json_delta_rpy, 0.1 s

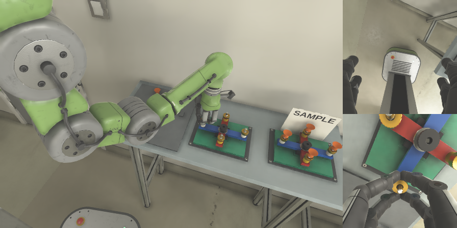R 415 -473 73, -2 6 -100, -94 -35 0, 0, tips 19 -5 145, 18 7 146, -18 6 146, -18 -5 146. L 416 93 168, 0 0 -100, 17 -98 0, 126, tips 18 74 147, 18 -74 147, -18 -74 147, -18 74 147. Base. Camera -157 -431 721, 67 10 -74, 15 -99 0

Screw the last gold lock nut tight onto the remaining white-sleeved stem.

{"right": {"position": {"x": 0.2, "y": 0.5, "z": 0.6}, "rotation": {"roll": -0.4, "pitch": -0.4, "yaw": -9.0}}}
